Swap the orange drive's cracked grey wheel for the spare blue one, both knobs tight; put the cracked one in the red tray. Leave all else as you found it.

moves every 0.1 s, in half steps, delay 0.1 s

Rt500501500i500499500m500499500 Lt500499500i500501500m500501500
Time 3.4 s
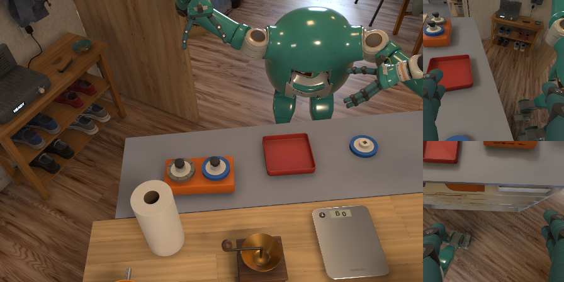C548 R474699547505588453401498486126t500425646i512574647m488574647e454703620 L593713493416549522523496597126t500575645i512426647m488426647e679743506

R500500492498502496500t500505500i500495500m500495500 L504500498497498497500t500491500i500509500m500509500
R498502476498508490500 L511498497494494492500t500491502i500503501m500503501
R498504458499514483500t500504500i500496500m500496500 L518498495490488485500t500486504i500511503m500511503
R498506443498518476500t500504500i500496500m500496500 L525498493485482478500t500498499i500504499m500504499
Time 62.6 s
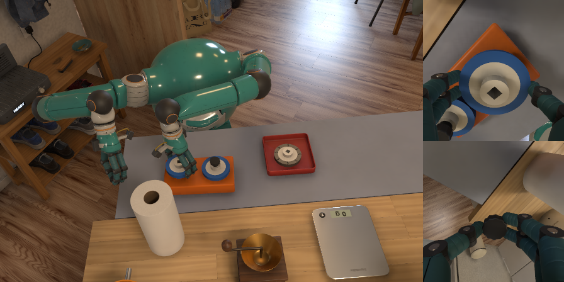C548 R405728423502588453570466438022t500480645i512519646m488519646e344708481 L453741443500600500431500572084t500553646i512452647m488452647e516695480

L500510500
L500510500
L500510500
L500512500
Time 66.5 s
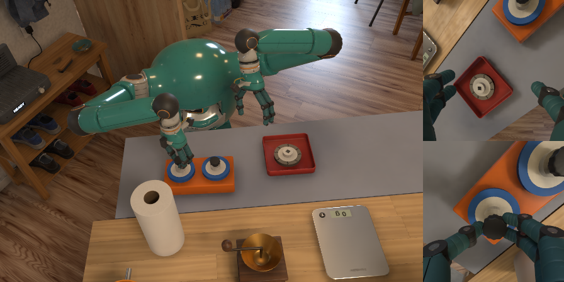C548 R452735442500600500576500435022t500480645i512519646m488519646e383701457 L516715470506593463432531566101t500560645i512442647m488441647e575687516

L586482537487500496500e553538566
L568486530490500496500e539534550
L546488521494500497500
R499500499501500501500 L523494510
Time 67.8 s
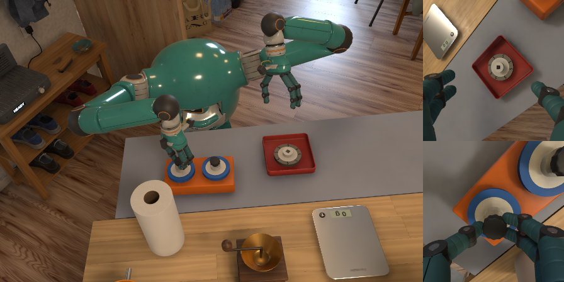C548 R451736442500600500576500435022t500480645i512519646m488519646e383701457 L535711478508588454432539562101t500560645i512442647m488441647e588696533

R500510500
R500508500
hold
R500506500
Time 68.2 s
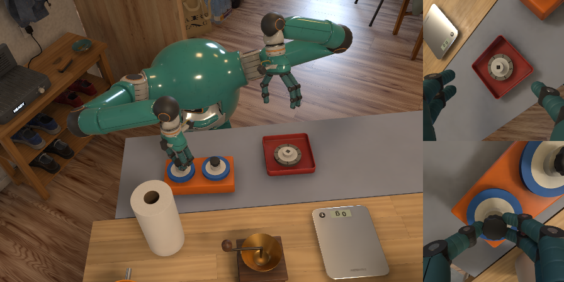C548 R451737442500600500576500435022t500480645i512519646m488519646e382702456 L535711478508588454432539562101t500560645i512442647m488441647e588696533

Rt500522490i500482493m500482493
hold
R500504500
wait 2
R500504500500516500500
R500504500500534500500
R501504501500554500500
R503504500500570500500
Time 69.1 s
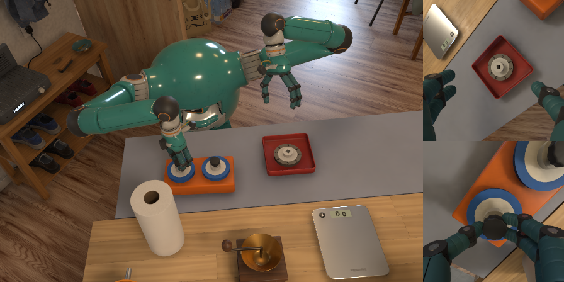C548 R451737442500600500564500423022t500480645i512519646m488519646e382702457 L535711478508588454432539562101t500560645i512442647m488441647e588696533

R503504500500588500500e497484509
R503504500500604500500
R503506500501612501500
R501506499501612501500e499482510
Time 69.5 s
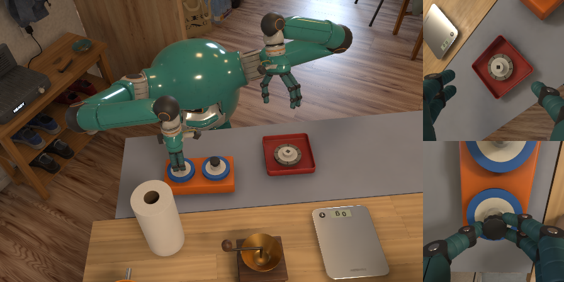C548 R452737442500600500492500400022t500480645i512519646m488519646e382698458 L535711478508588454432539562101t500560645i512442647m488441647e588696533

R503504497500612500500
R503504497499612501500t500523489
R503506497499614501500e499482510 L499500499
R501506496500614500500
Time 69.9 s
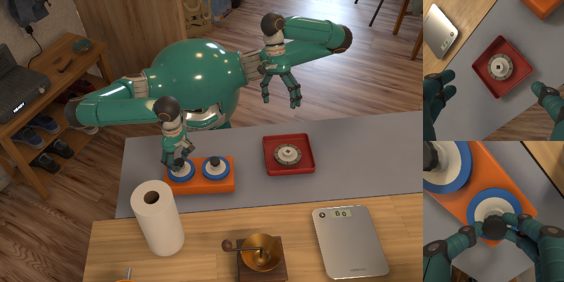C548 R452737442500600500422500438022t500480645i512519645m488519646e382694461 L535710478508588454432539562101t500560645i512442647m488441647e588696533

R501504496500612500500t500524490i500481493m500481493
R501504496500612500500t500525489i500480493e499480513
R498506496499612501500m500480493
R498506496499612501500i500480492
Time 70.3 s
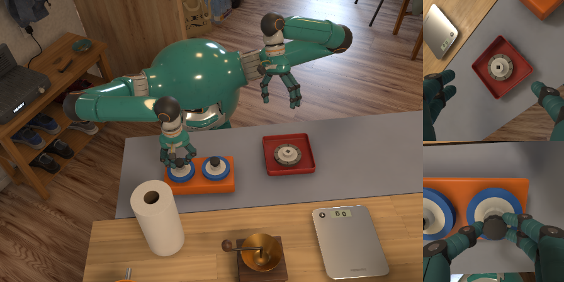C548 R452737442500600500401500514022t500480645i512519646m488519646e382690463 L535711478508588454432539562101t500560645i512442647m488441647e588696533

R498506496500614500500
R498506496500614500500
R497506497500612500500e499498501
R497506497500612500500t500524490i500481493m500481493e498508496
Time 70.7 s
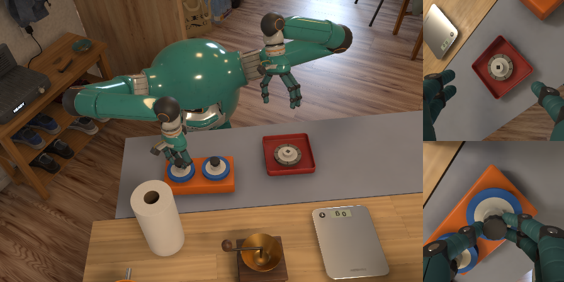C548 R452737442500600500443500582022t500480645i512519646m488519646e382688464 L535711478508588454432539562101t500560645i512442647m488441647e588696533

R497504497501612501500
R497502497501614501500e500504497
R496502499499612501500
R497502500499612501500e497500500
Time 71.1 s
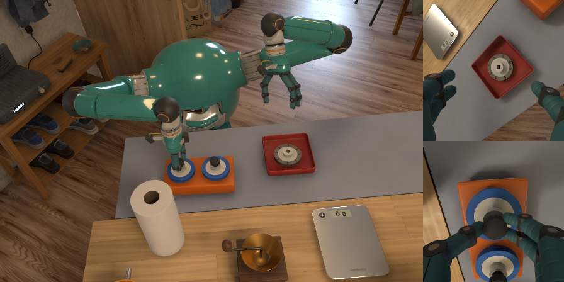C548 R452737442500600500521500598022t500480645i512519646m488519646e381688464 L535711478508588454432539562101t500560645i512442647m488441647e588696533

R497500500499612501500t500522490i500481493m500482493
R497498500500612500500e499498501
R499498501500612500500i500482493e499504499
R499496501500604500500
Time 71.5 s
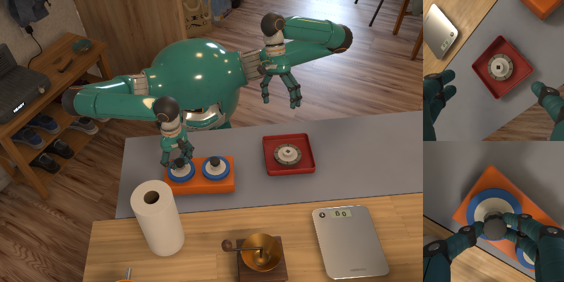C548 R451737442500600500586500551022t500480645i512519646m488519646e381688464 L535711478508588454432539562101t500560645i512442647m488441647e588696533

R499496501500566500500t500522491
Rt500521491
R500496500500504500500
hold
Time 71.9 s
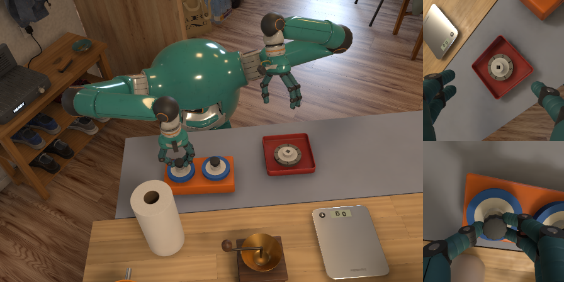C548 R451737442500600500597500524022t500480645i512519646m488519646e381688465 L535711478508588454432539562101t500560645i512442647m488441647e588696533

Rt500516493i500487495m500487495
R500498500500504500500t500506498i500495499m500495499
R500500500500506500500t500499500i500501500m500501500
R500500500500502500500t500498500i500502500m500502500
R500500500500490500500t500497500i500503500m500503500
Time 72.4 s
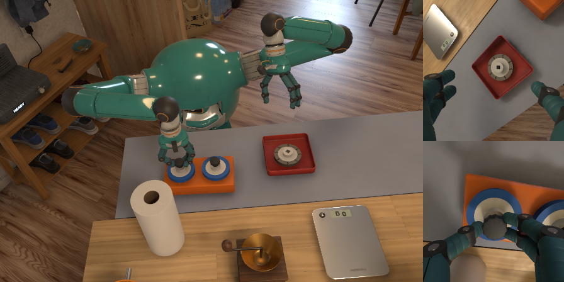C548 R451737442500600500598500522025t500478645i512521646m488520647e381688465 L535711478508588454432539562101t500560645i512442647m488441647e588696533

R500502500500460500500t500497500i500504500m500504500
R500502500500428500500t500495500i500506500m500506500
R500502500500404500500i500504500
R500500500500394500500t500497500
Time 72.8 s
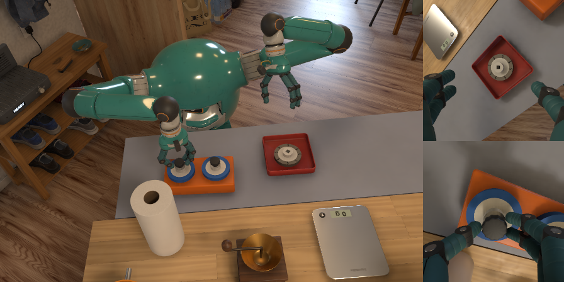C548 R451737442500600500583500556035t500474645i512526646m488525647e381691463 L535711478508588454432539562101t500560645i512442647m488441647e588696533

R500500500500388500500e501514490
R500500500500388500500
R501500501500388500500
R501502501503386500500
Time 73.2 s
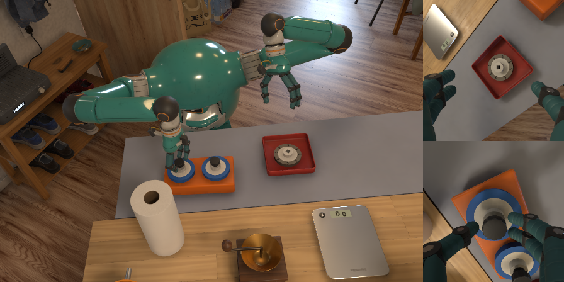C548 R451737442500600499526500596038t500472645i512527646m488527647e381693461 L535711478508588454432539562101t500560645i512442647m488441647e588696533

R500500500500386500500e504516490
R501500499500386500500
R500500500500386500500
R500502500501388499500e503516491
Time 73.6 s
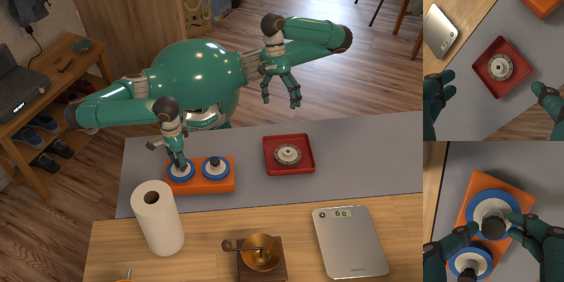C548 R451737442500600500446500584038t500472645i512527646m488527647e382697459 L535711478508588454432539562101t500560645i512442647m488441647e588696533

R500500500501388499500
R500498500500386500500
R500500500500386500500e501508496
R500502500500388500500e499498501
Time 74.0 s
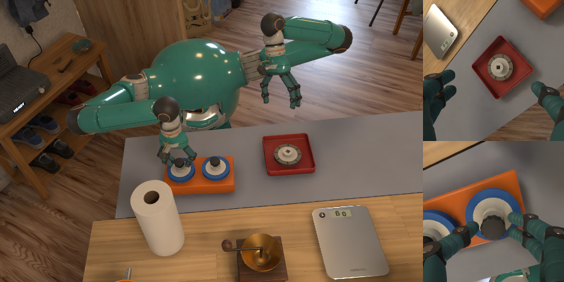C548 R451737442500600500401500516038t500472645i512527646m488527647e382701457 L535711478508588454432539562101t500560645i512442647m488441647e588696533

R500500500501388499500
R500500500501388499500e499498501
R500500500501388499500
R500498500499386499500e500500500
